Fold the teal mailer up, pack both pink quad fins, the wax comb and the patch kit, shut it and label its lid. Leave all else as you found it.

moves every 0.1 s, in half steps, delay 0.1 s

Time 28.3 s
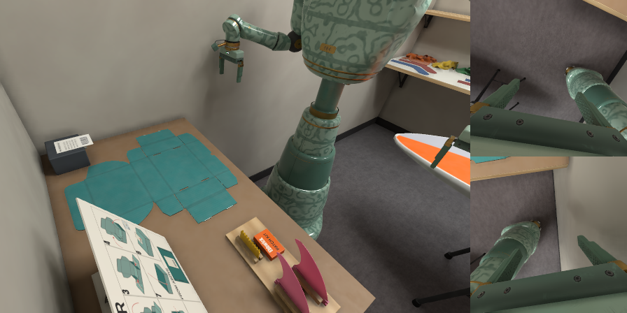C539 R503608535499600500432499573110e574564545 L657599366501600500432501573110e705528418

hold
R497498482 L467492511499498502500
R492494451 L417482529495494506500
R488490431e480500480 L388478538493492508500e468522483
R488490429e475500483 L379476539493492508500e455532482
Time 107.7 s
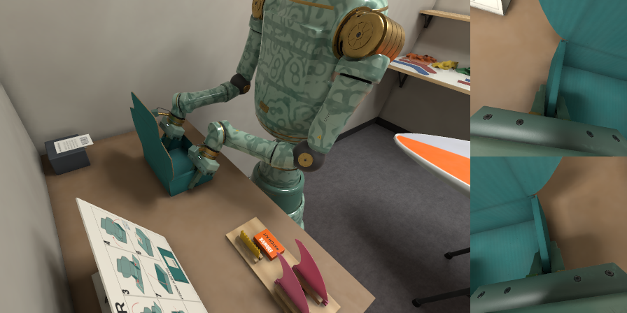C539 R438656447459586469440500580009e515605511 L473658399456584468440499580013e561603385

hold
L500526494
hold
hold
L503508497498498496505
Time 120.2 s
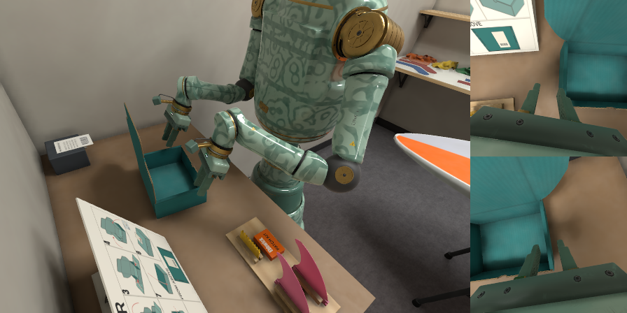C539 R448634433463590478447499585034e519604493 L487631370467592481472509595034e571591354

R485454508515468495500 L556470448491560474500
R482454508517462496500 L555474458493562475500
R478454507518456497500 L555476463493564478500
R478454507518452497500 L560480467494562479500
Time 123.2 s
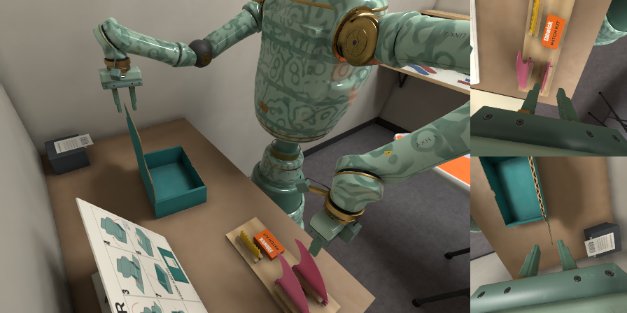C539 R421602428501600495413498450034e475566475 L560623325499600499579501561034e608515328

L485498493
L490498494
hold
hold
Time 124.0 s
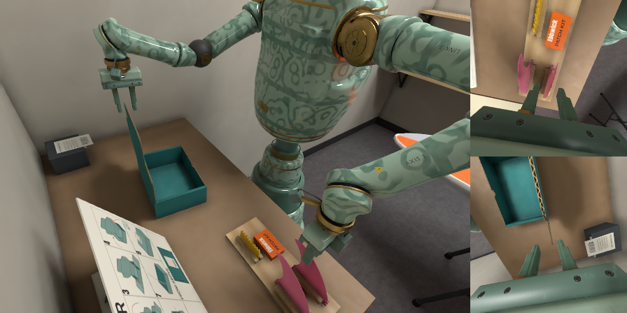C539 R421602428501600495413498450034e475566475 L557632323499600500579501561034e609524327

L499538502
L499528502
L500516500
hold
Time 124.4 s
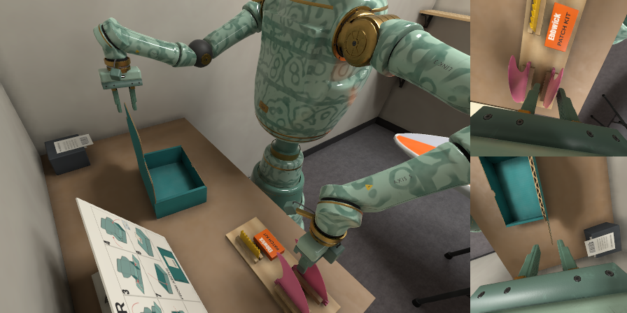C539 R421602428501600495413498450034e475566475 L557640323499600499579501561034e609535328

hold
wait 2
L500498500500502500472
hold
hold
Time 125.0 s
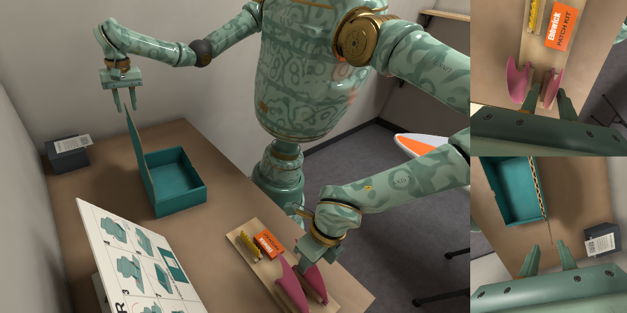C539 R421602428501600495413498450034e475566475 L557640323499600499579501561023e609535328

hold
hold
L498500499499500502497
hold
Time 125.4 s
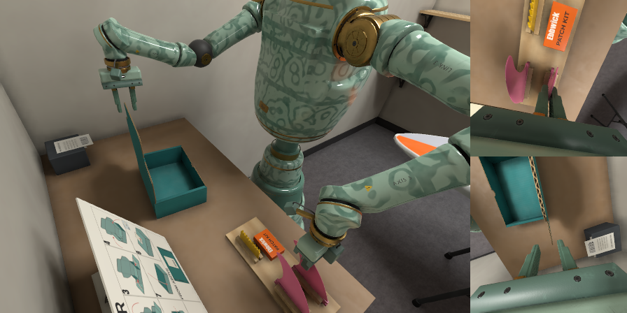C539 R421602428501600495413498450034e475566475 L557640323499600500580501561005e609535328

hold
L497498497499500502508
hold
L497500497
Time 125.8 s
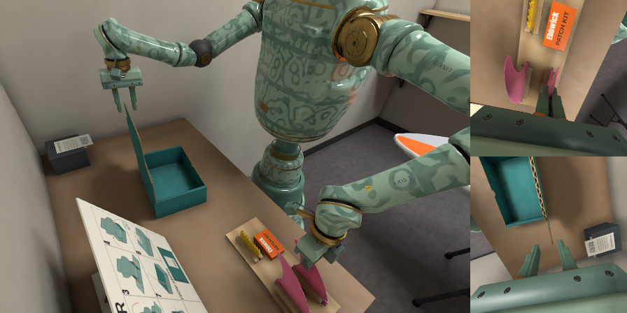C539 R421602428501600495413498450034e475566475 L557640323500600500579500561004e609535328

hold
L498496499499500502506
L500480500499496502500
L502462501499492502500
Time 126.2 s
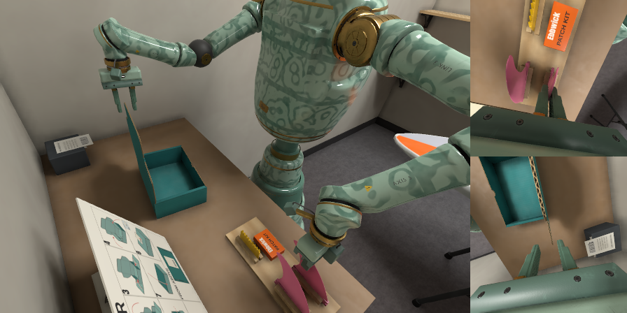C539 R421602428501600495413498450034e475566475 L557639323499600500579501562005e609533328

L492450506499500502500
L477446512497512503500
L453444520496522505500
L431448531495528509500
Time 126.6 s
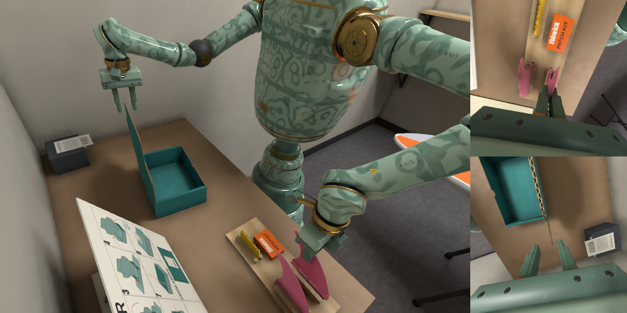C539 R421602428501600495413498450034e475566475 L555630324498600498580503560004e609526327

L420462537494520510500
L419476539494506510500
L415484540495500509500
L410486543495500509500
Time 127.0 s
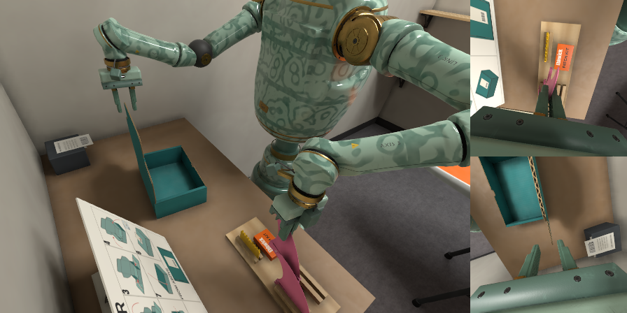C539 R421602428501600495413498450034e475566475 L538621332491599494587510549004e608536327

L401488547495500512500
L397488549494502513500
L397488551491502513490
L401492557492500512500
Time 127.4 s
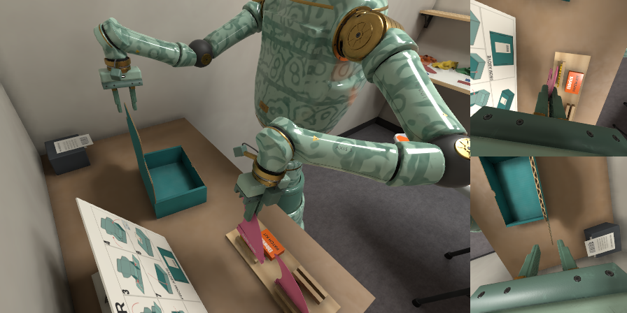C539 R421602428501600495413498450034e475566475 L517619341484598491586518549004e596561331

L407492562492500512500
L413492565492500512500
L421494567495500512508
L430496569495500512500e430542545
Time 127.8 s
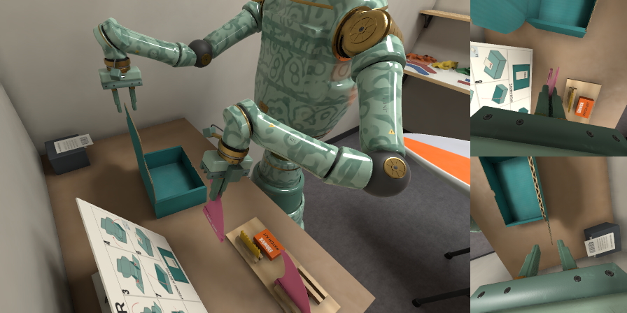C539 R421602428501600495413498450034e475566475 L496618354477596485584528547003e576575338

L441498571495500512500
L449498575495500512500
L455498577494500513500
L456502576492500512500
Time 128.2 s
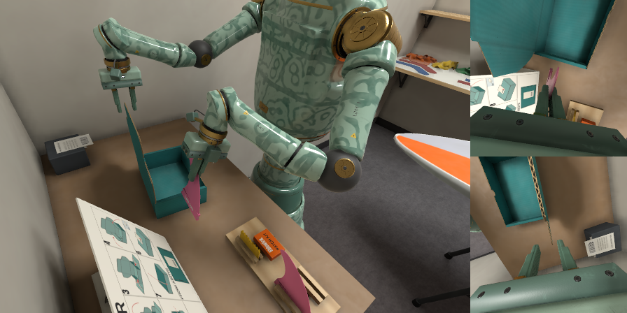C539 R421602428501600495413498450034e475566475 L482618370469593482581536546004e561583348

L456506576494500510500
L459508575495500512500
L459508575494502513500
L459508575494502513500
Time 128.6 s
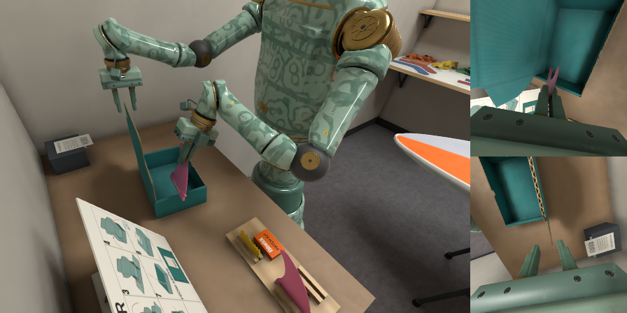C539 R421602428501600495413498450034e475566475 L471619386461589477577545544004e550587359

L459512575494500513500
L459514575494500513500
L460516574494500513500
L463516571495500512500
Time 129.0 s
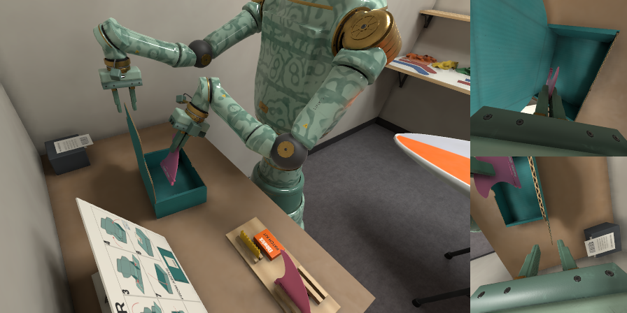C539 R421602428501600495413498450034e475566475 L461622402453584472573555541004e541590373

L478508544496502507500
hold
hold
hold
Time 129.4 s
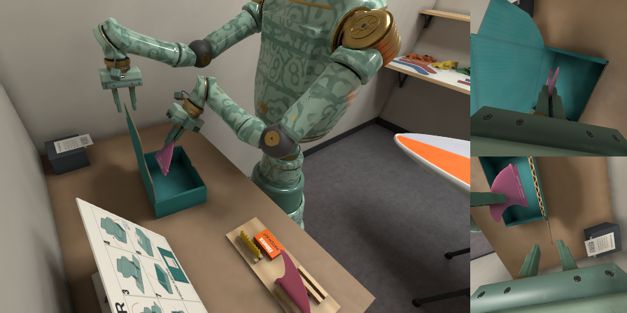C539 R421602428501600495413498450034e475566475 L456624413448580470570560539004e536589381

hold
hold
L490530494500500503500
L476560488498500506500
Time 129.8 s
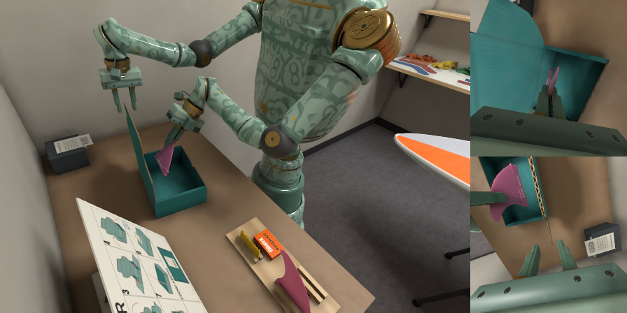C539 R421602428501600495413498450034e475566475 L456624412448580470570560539004e536589380

L475562486498500506500
L479554490498500506500
L485544493
L490534494
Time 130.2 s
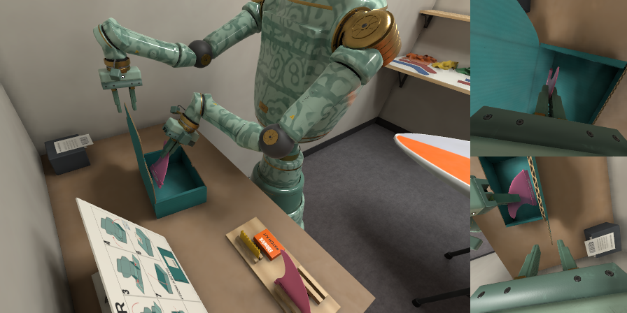C539 R421602428501600495413498450034e475566475 L451637409445578468567563538004e535589380

L493528496
L496520499
L500510500
hold
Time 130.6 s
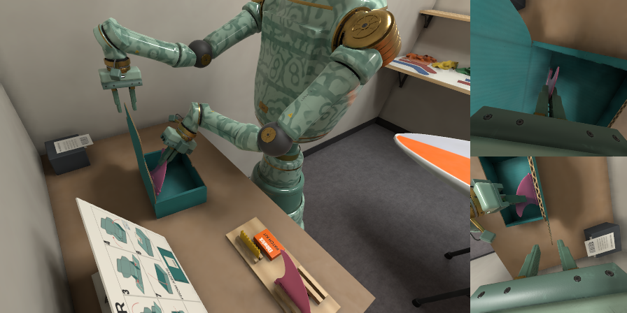C539 R421602428501600495413498450034e475566475 L449644408445577468567564538004e534589382

hold
L500498500
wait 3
L502498501
hold
hold
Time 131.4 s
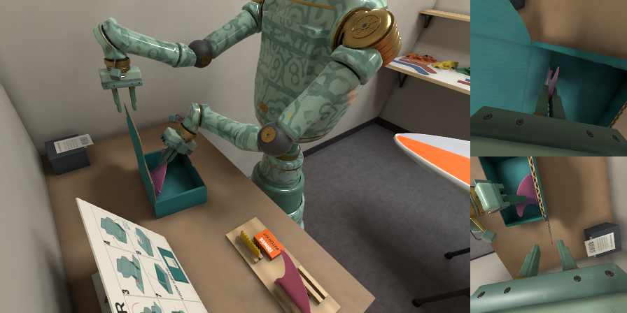C539 R421602428501600495413498450034e475566475 L449644408445577468567564538004e535589382

L503510503506500487540
L507520504514500472540e482486506
L509522505516500469540e479482506
L510522504517500468540
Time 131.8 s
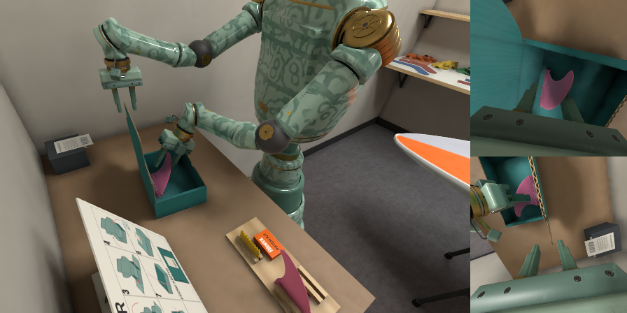C539 R421602428501600495413498450034e475566475 L450647409456586474575552542044e533587383

L509522505517500468535
L509520505518500470500
L506510502510500482500
hold
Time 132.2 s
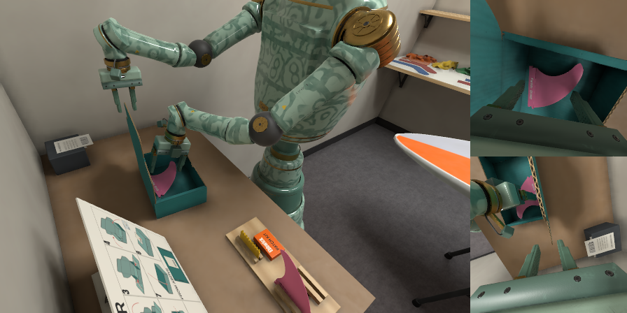C539 R421602428501600495413498450034e475566475 L452652410476596486583528548090e528584386

L502500501
hold
L503494500501500498500
L508464499505500491500
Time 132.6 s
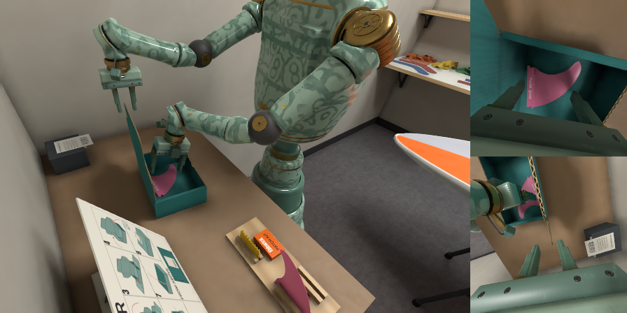C539 R421602428501600495413498450034e475566475 L452652410477596486584527548090e527583387

L517434499509500484500
L525432493507500485500
L530444484505500488500
L540454469504500493500
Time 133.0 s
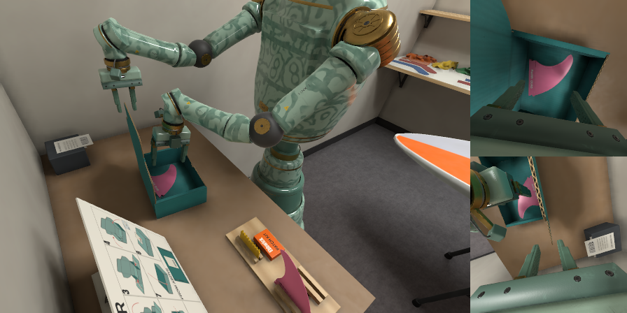C539 R421602428501600495413498450034e475566475 L457638408487599492586515549090e528582381

L547458451
L559462432500500497500
L569464417501500496500e555498412
L577466402e567490404
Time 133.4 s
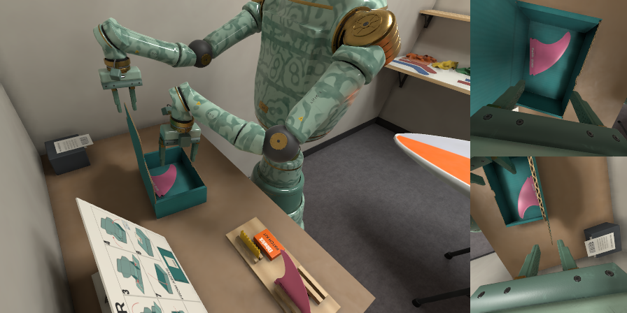C539 R421602428501600495413498450034e475566475 L468631397488599493586514549090e535584370

L582470393e581486406
L588474386500500497500e591478410
L592476381e601470413
L592480381501500496500e608464421
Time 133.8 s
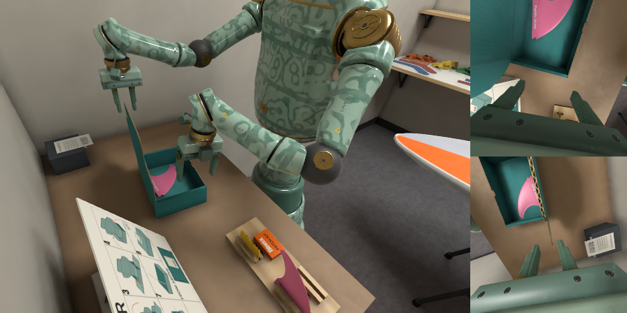C539 R421602428501600495413498450034e475566475 L486624374489599494586513549090e553581350

L591484386e607458434
L589488391e607450447
L586490397500500497500e603444457
L583496407501498496500
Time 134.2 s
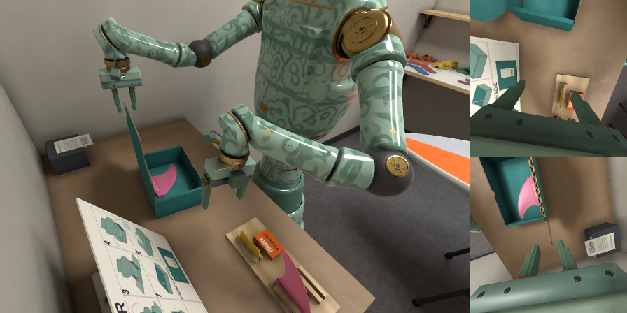C539 R421602428501600495413498450034e475566475 L506620350490599494587511549090e577572335

L578500416501498496500
L575502425502496494500
L577504429504494495500
L579506430504492495500
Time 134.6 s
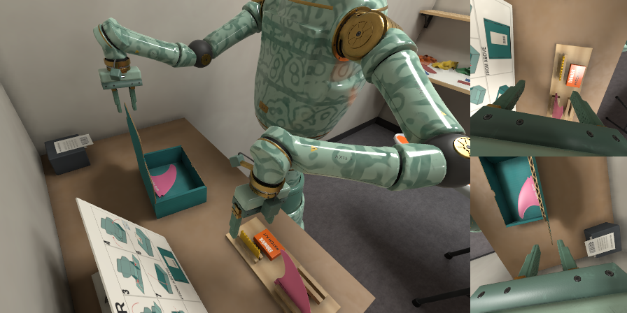C539 R421602428501600495413498450034e475566475 L523620332494600496586508551090e596558329

L579508433504490493500
L575512441504490493500
L567512450502490494500
L544508467501494496500
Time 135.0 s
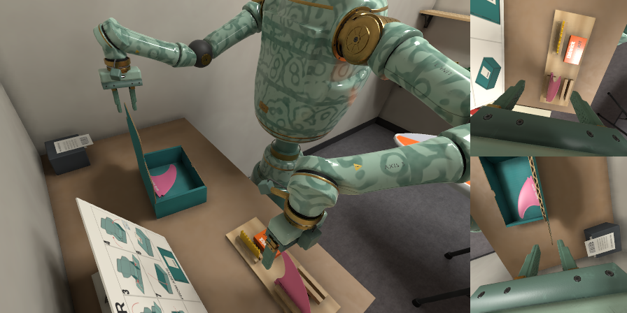C539 R421602428501600495413498450034e475566475 L540622318498600499582503557090e606541327

L520504486
L507500495
hold
hold
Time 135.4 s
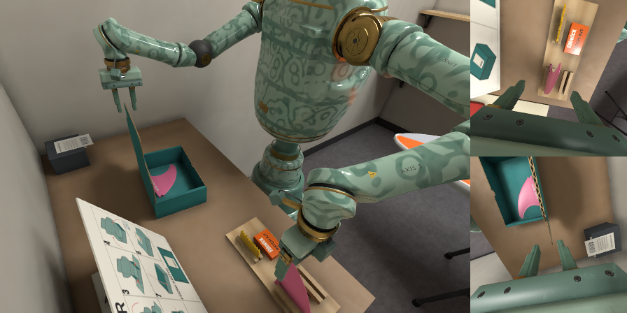C539 R421602428501600495413498450034e475566475 L544623315499600499581501558090e608535327

L514500499500502500460
L527502497500504500460
L521500497500504500460
L508498499500502500482
